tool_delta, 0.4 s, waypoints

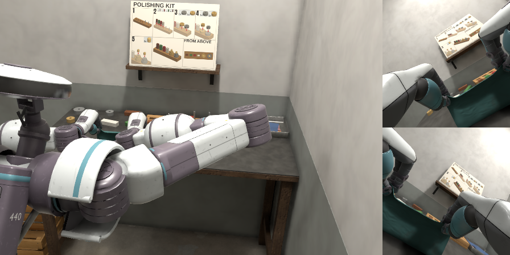R -194 666 1371, 11 69 72, 5 -73 68, 0, tips 20 48 154, 32 62 155, 6 62 155. L -381 668 1391, 11 69 71, -6 72 -69, 0, tips 18 -49 154, 25 -66 155, 6 -62 153. Base. Camera 1582, 1 43 91, 100 -3 0

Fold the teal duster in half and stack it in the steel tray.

R499551501513498499500t503524491i497484493m500493496 L501448502487502498501t506476491i503520492m500505498 B500500500
